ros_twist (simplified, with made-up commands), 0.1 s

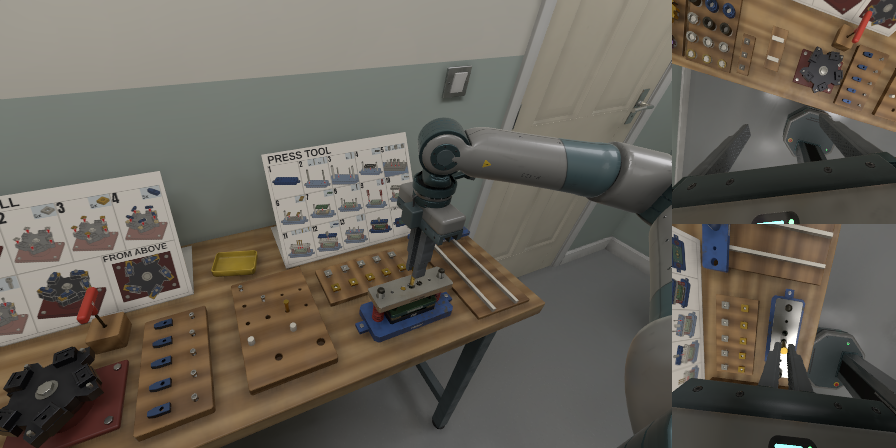R 479 -358 970, 0 0 -100, -100 2 0, 12. L 391 402 1125, 0 0 -100, 41 -91 0, 128. Base. Camera 134 -34 1420, 73 -31 -61, -39 -92 0

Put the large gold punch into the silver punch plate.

right_twist: {linear: {x: 0.007, y: 0.004, z: -0.020}, angular: {x: 0.00, y: 0.00, z: 0.00}}
right_gripper: {position: 0.000}
left_twist: {linear: {x: 0.000, y: 0.000, z: 0.000}, angular: {x: 0.00, y: 0.00, z: 0.00}}
left_gripper: {position: 0.128}
cmd_vel: {linear: {x: 0.000, y: 0.000}, angular: {z: 0.00}}
